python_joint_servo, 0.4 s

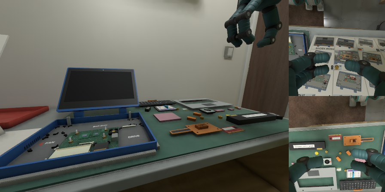R joints 117 106 -63 120 119 -105 -43, 368 -345 242, 0 0 -100, 1 100 0, 45, tips 0 -32 130, 12 31 131, -12 31 131. L joints 108 104 -52 119 118 -108 -42, 371 343 248, 0 1 -100, 1 100 1, 24, tips 0 22 129, 12 -20 131, -12 -20 130. Torso joints 401. Base. Camera 188 -23 164, 95 -25 -18, -25 -97 0
right.servo_j([2.035, 1.852, -1.098, 2.095, 2.068, -1.827, -0.750])
right.gripper.move(0.045)
right.move_thumb(0.000, -0.032, 0.130)
right.move_index(0.012, 0.031, 0.131)
right.move_middle(-0.012, 0.031, 0.131)
left.servo_j([1.889, 1.808, -0.909, 2.075, 2.067, -1.876, -0.735])
left.gripper.move(0.024)
left.move_thumb(0.000, 0.022, 0.129)
left.move_index(0.012, -0.020, 0.131)
left.move_middle(-0.012, -0.020, 0.130)
torso.move(0.401)
base.move(0.000, 0.000, 0.000)

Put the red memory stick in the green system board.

right.servo_j([2.032, 1.856, -1.100, 2.093, 2.067, -1.824, -0.758])
left.servo_j([1.892, 1.801, -0.908, 2.074, 2.067, -1.880, -0.728])
left.move_middle(-0.012, -0.020, 0.131)
base.move(-0.002, 0.020, -0.001)
